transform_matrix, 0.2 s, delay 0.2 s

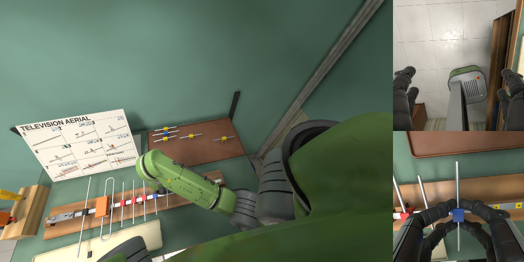R 310 10 86, 1 -1 -100, -27 -96 0, 1, tips 19 -9 145, 18 8 145, -18 8 145, -18 -9 145. L 19 541 134, 0 0 -100, 96 -28 0, 126, tips 18 74 147, 18 -74 147, -18 -74 147, -18 74 147. Base. Head -25 55. Camera 96 -29 761, 52 -24 -82, -42 -91 0
right matrix: 0.962 -0.273 0.011 0.310 -0.273 -0.962 -0.008 0.010 0.013 0.005 -1.000 0.086; gripper: 0.001; thumb: 0.019 -0.009 0.145; index: 0.018 0.008 0.145; middle: -0.018 0.008 0.145; ring: -0.018 -0.009 0.145
left matrix: 0.281 0.960 -0.001 0.019 0.960 -0.281 0.003 0.541 0.003 -0.002 -1.000 0.134; gripper: 0.126; thumb: 0.018 0.074 0.147; index: 0.018 -0.074 0.147; middle: -0.018 -0.074 0.147; ring: -0.018 0.074 0.147
base: 0.000 0.000 0.000
head: -0.436 0.961

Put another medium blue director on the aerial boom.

right matrix: 0.979 -0.206 0.007 0.301 -0.206 -0.979 0.003 0.025 0.006 -0.004 -1.000 0.080; gripper: 0.000; thumb: 0.018 0.001 0.142; index: 0.018 -0.004 0.139; middle: -0.018 -0.003 0.139; ring: -0.018 0.002 0.140
left matrix: 0.281 0.960 0.000 0.019 0.960 -0.281 0.003 0.541 0.003 -0.001 -1.000 0.134
